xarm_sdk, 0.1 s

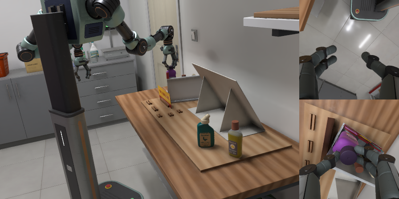R 607 -167 235, 2 -2 -100, 98 -19 3, 25, tips 0 -24 145, 12 18 147, -12 18 147. L 233 300 216, 0 0 -100, -100 0 0, 49, tips 0 34 146, 12 -33 147, -12 -33 147. Base. Camera -831 -1282 667, 69 64 -34, 65 -75 -10
right.set_servo_cartesian([607.1, -166.9, 235.5, 178.5, 0.9, 79.3])
right.set_gripper_position(171)
right.move_thumb(0.0, -24.4, 145.0)
right.move_index(11.5, 18.0, 146.6)
right.move_middle(-11.5, 18.3, 146.8)
left.set_servo_cartesian([233.1, 300.1, 215.6, -179.9, 0.1, -90.0])
left.set_gripper_position(333)
left.move_thumb(0.0, 33.7, 145.6)
left.move_index(11.5, -32.6, 146.7)
left.move_middle(-11.5, -32.9, 146.7)
base.move(0.0, 0.0, 0.0)

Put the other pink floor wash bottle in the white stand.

right.set_servo_cartesian([605.1, -168.3, 222.7, 178.5, 0.9, 79.3])
right.set_gripper_position(71)
right.move_thumb(0.0, -7.2, 138.5)
right.move_index(11.5, 4.9, 142.5)
right.move_middle(-11.5, 5.0, 142.4)
left.set_servo_cartesian([233.0, 300.0, 215.7, -179.9, 0.0, -90.0])
left.set_gripper_position(334)
left.move_thumb(0.0, 34.4, 145.7)
left.move_index(11.5, -32.7, 146.7)
left.move_middle(-11.5, -32.9, 146.6)
base.move(0.0, 0.1, 0.0)
